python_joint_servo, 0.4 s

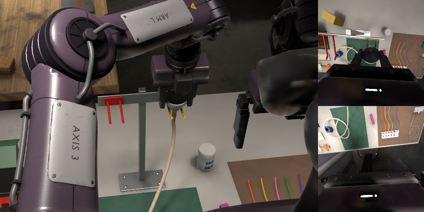R joints 143 32 -103 118 -84 46 173, 363 -99 449, 0 0 -100, 0 -100 0, 110. L joints 117 0 -122 63 -69 29 156, 615 14 318, 17 1 -99, 3 -100 0, 49. Torso joints 861. Camera -122 167 960, 74 -12 -66, -13 -99 3
right.servo_j([2.495, 0.563, -1.804, 2.061, -1.462, 0.809, 3.021])
right.gripper.move(0.110)
left.servo_j([2.039, -0.004, -2.125, 1.106, -1.202, 0.503, 2.717])
left.gripper.move(0.049)
torso.move(0.861)

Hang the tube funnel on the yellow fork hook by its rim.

left.servo_j([2.040, 0.000, -2.121, 1.114, -1.201, 0.493, 2.721])
left.gripper.move(0.089)
